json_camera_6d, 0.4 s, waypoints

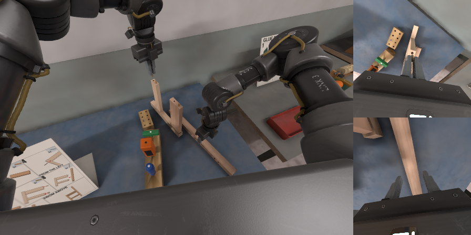R 142 104 646, 0 56 83, 77 -53 36, 54. L -113 -208 565, 0 56 83, 74 -55 37, 6. Base. Camera 658, 0 -56 -83
{"right": {"position": [0.142, 0.104, 0.646], "rotation": [-0.638, -0.636, 0.434, 0.770, -0.528, 0.357], "gripper": 0.054}, "left": {"position": [-0.113, -0.208, 0.565], "rotation": [-0.667, -0.616, 0.419, 0.745, -0.552, 0.374], "gripper": 0.006}, "base": [0.000, 0.000, 0.000]}

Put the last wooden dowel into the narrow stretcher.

{"right": {"position": [0.142, 0.104, 0.646], "rotation": [-0.638, -0.636, 0.435, 0.770, -0.529, 0.357], "gripper": 0.054}, "left": {"position": [-0.111, -0.195, 0.583], "rotation": [-0.667, -0.616, 0.419, 0.745, -0.552, 0.374], "gripper": 0.000}, "base": [0.000, 0.000, 0.000]}
